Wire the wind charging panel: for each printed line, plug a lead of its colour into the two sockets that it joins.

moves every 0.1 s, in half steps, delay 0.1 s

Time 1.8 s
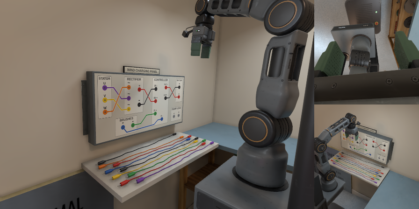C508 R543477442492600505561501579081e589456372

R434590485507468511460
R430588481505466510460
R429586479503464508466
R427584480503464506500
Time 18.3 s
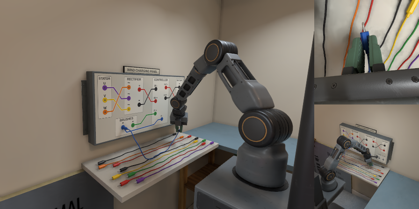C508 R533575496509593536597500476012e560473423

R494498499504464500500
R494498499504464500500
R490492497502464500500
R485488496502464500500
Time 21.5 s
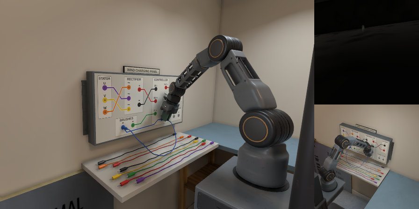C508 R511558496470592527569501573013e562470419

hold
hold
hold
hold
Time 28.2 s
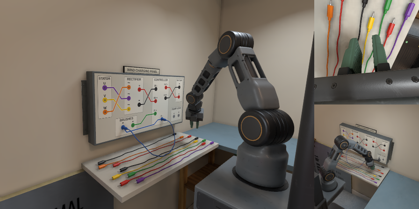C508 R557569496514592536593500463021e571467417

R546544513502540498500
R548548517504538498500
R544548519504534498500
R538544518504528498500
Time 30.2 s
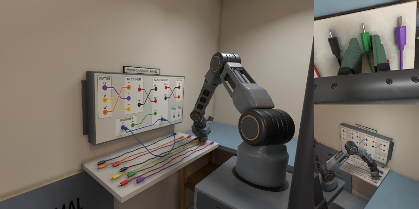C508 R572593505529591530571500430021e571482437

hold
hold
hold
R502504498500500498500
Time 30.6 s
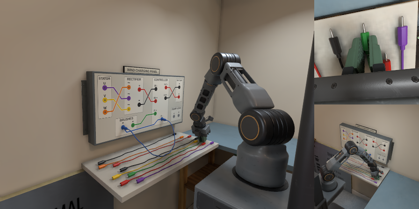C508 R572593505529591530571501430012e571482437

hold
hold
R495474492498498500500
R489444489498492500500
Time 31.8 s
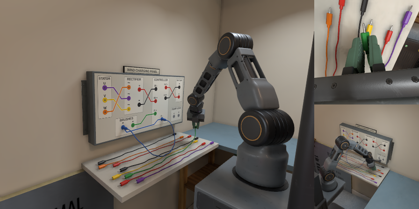C508 R557568498513591540595500469012e572467419

R443460478500460500500
R443462476500460500500
R441462476500462500500
R439464474500462500500
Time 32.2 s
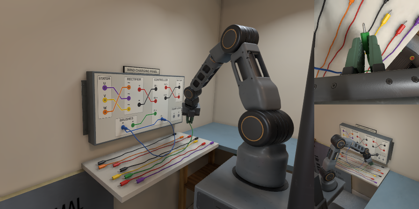C508 R545559493501591542600500498012e572463410

R439468474500460500500
R439470476500460500500
R437476477500462500500
R435480477500462500500
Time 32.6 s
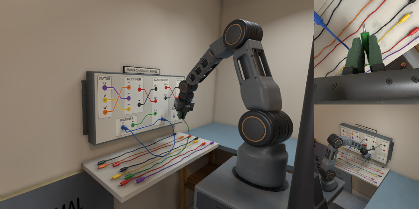C508 R530552487488590541595500530012e571461404

R435486477500460502500
R433492477500460502500
R433500477498460500500
R433506479498462498500
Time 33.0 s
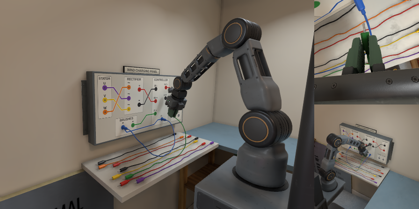C508 R518550482477590537585500553012e570461403

R442508480500466500500
R452506483500472500500
R473502491500484500500
hold
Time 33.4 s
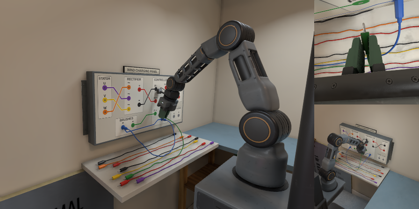C508 R506551478470591530570500571012e566462405

R500500500
hold
R500498502
R499492510500498500500
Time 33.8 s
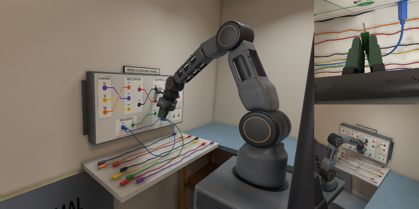C508 R506551478470591530570500571012e565463405

R498486516500496500500
R496488519
R494492519
R492496515
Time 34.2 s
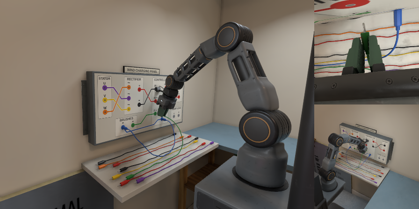C508 R505549481469591529569500573012e565463406

R491498513
R489500511
R487500513
R486500516
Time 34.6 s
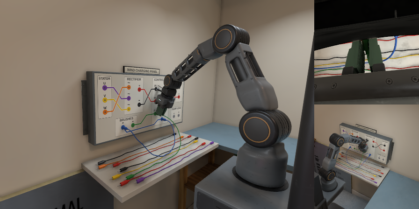C508 R502548484470591529568500573012e563465409

R484500518
R484500518
R484500518
hold
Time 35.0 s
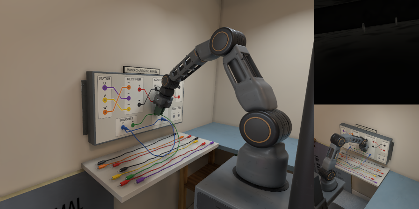C508 R501548486470591528569500573012e561466411

R488498515
hold
hold
R497500506
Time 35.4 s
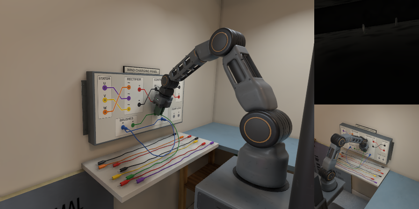C508 R500548486471592528569500573012e561466412

R502500500
R504500498
hold
hold
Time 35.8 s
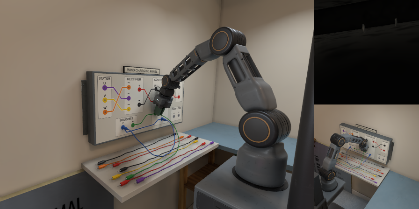C508 R500549486469591529569500573012e562466411

R502498500500500500515
R500498502
hold
hold
R500498500500500500500
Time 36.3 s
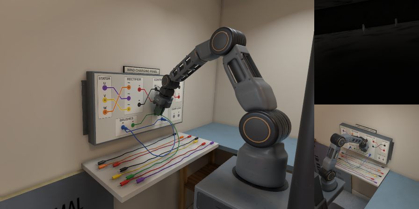C508 R500548486469591529569500573015e562466411

hold
hold
hold
R509476489500498500500
R515454472500494500497
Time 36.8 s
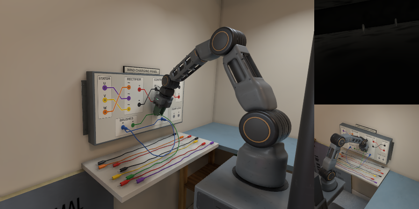C508 R501548486469591529569500573027e562466411

R512452446500482500500
R504472425498468498495
R495490418498462498500
R490504421498460500500
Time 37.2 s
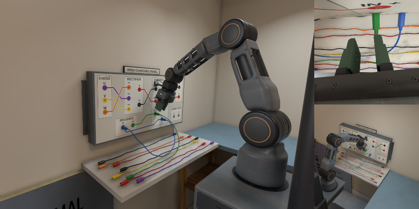C508 R503540476466591525558500581022e567461402

R484518423500460500500
R480528426500460500500
R478534426498460498500
R478536428498460500500
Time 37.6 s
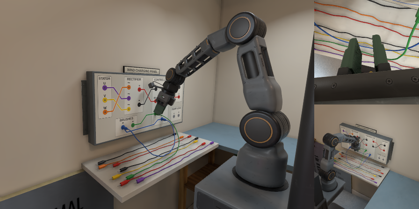C508 R500543459461591514533500595022e570459396

R476540430500460500500
R476540430500462500500
R474542430498462500500
R474544430498460500500
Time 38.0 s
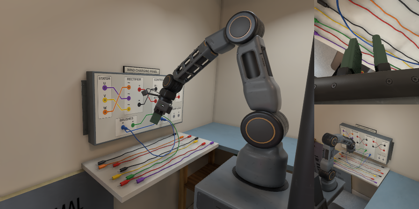C508 R495551444459591502504499600022e568459395

R474546430500460500500
R477546432500460500500
R477546432500460500500
R475546432498462500500
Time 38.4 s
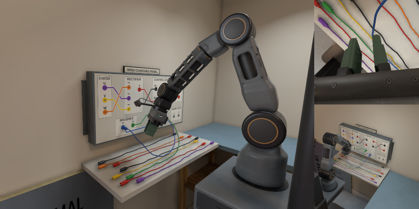C508 R490561429460591490475500597022e562461396

R473548435498462502500
R473550437500460502500
R474552440500460500500
R472552445498462500500
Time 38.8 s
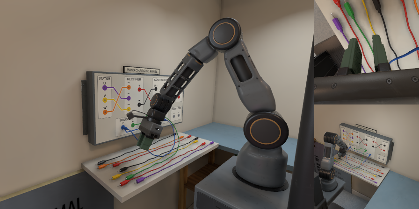C508 R485572414464591479448500585022e553464397

R473548453498466500500
R478542462498472500500
R488524477500484502500
hold
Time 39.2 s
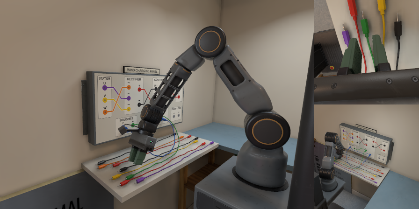C508 R479582404471591470428501570022e543470398

R500498500
hold
hold
hold
R496520504500504500500
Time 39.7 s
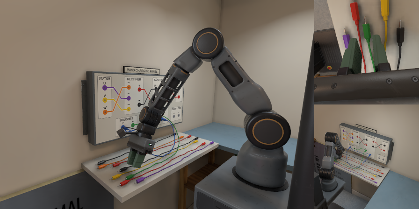C508 R479583403471591469427500568022e542471398

R493540509500506500500
R495544509500506500500
R498534504
R502522502
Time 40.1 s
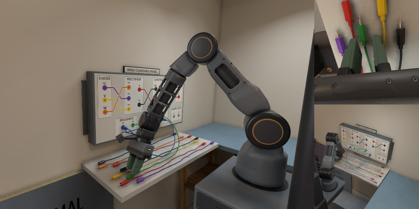C508 R478589404470591470429500570022e538475400

R500512500
hold
R502500496
R501500492
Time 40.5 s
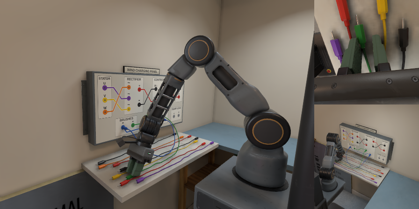C508 R478592404470591471429500571022e536476401

R501500488
R497500486
R491502489
R491502491
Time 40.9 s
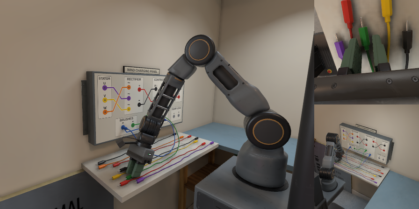C508 R478592402470591471429500571022e536476400

R493504493498500500478
hold
R496504498
hold
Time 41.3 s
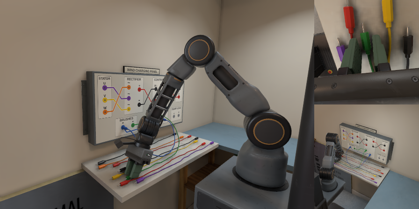C508 R477592401470591470429500571022e535476400

hold
hold
hold
hold
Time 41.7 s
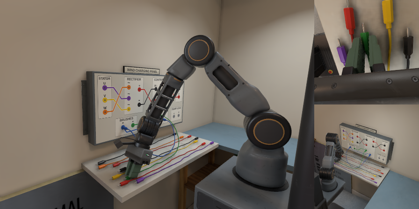C508 R477592401470591470429501571012e535476400

R503474506502502500500
R507444513502508500500
R517434524500520500500
R520442534500532500500
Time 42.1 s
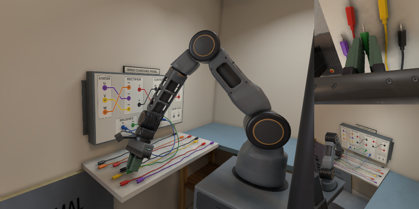C508 R478585403469591472432500574012e539473398

R518446538502538498500
R520446538502538498500
R520448536500538498500
R520450538500538498500
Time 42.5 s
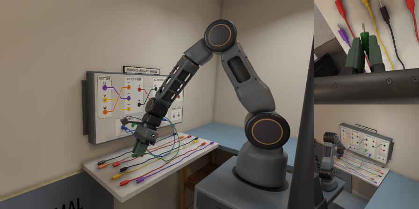C508 R482573411463591481455500589012e550465396

R518452538502538498500
R516454538502538498500
R514460539500538500500
R514464539500540500500
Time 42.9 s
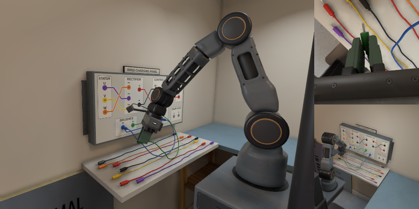C508 R485563419461592493481500598012e560461393

R512468537500540500500
R508472537500538500500
R504480538500538500500
R504486540500538500500
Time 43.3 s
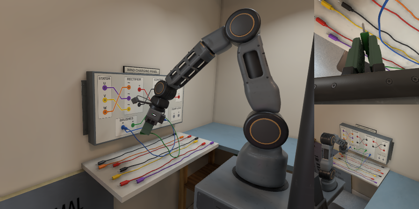C508 R488556427460592504510500599012e565459391

R500490540500540502500
R494494541502540502500
R488500541502538502500
R483508544500538502500
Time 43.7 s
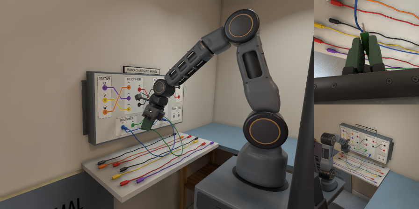C508 R487555436462591516538500593012e565459392

R475516547500540502500
R467524548502538500500
R466526544502534500500
R472522535500528502500
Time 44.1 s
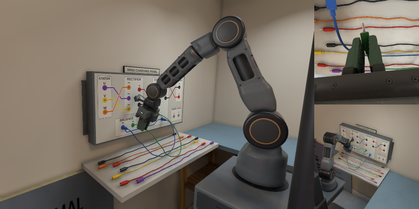C508 R481559445468591526562499579012e557462396

R484512520500516502500
R495504507
hold
hold
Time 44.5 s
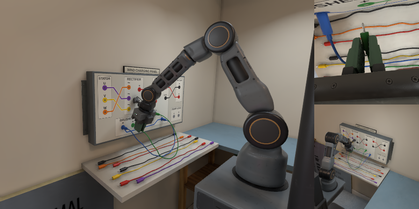C508 R478561449470591529569500572012e552466400

R500500500
hold
hold
hold
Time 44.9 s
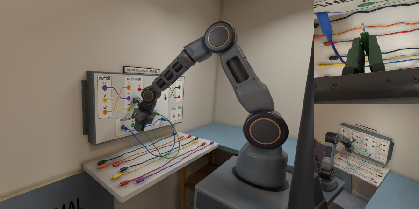C508 R478561449470591529569500572012e552466400

hold
hold
hold
hold
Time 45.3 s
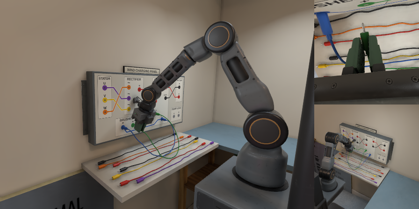C508 R478561449470591529569500572012e552466400

hold
R499492510
R498484518500502500500
R496486521
R494492519
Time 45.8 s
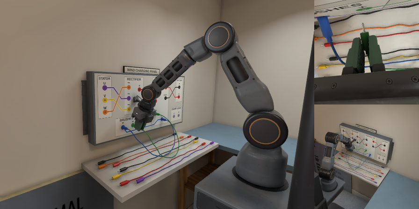C508 R478560451470591529570500572012e552466400

R492498515
R491498513
R489500511
R487500511
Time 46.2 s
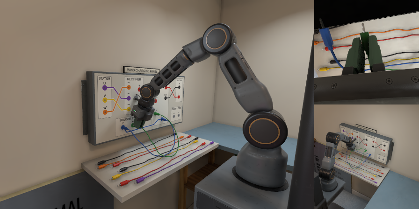C508 R476559454470591529570500572012e551467402

R486500516
R482500518
R482500520
R480498520
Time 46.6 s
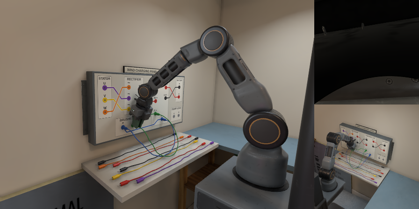C508 R474559456471591528570500572012e549468403

R480500520
hold
hold
hold
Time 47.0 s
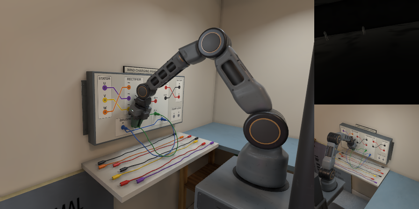C508 R473559457471592528570500572012e548469404

R496498504
R502498500
R504498498
R504498498502500502500
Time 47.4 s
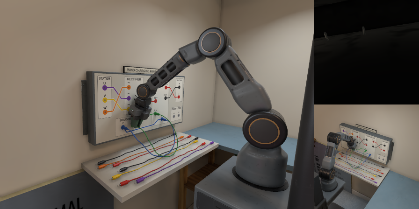C508 R473559457470591529570500572012e548469404

hold
R504498500
R504498500500500500515
R502498500
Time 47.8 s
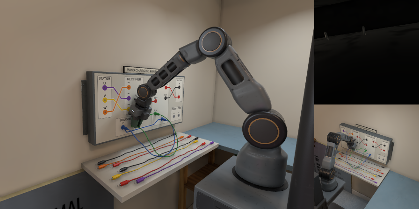C508 R473559457469591529570500572012e549468404

R502498502
hold
hold
R500500500
